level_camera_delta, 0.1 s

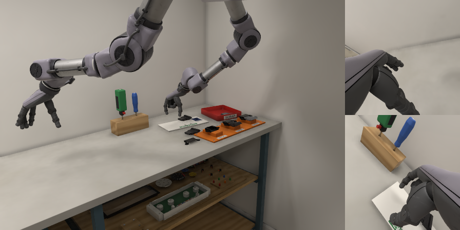R -8 406 1383, 0 100 1, -79 0 62, 41, tips 15 9 125, 24 84 126, 5 44 74, -11 40 66, -27 38 59. L -473 302 938, 0 100 0, 98 0 -18, 96, tips 15 12 123, 26 -105 124, 5 -106 125, -16 -106 122, -40 -102 103. Base. Camera 1298, -1 29 96, 100 3 0

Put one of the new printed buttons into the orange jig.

R511504489497470501501t500500500i500501500m500500499r500501500l500500500 L500500500 B500500500
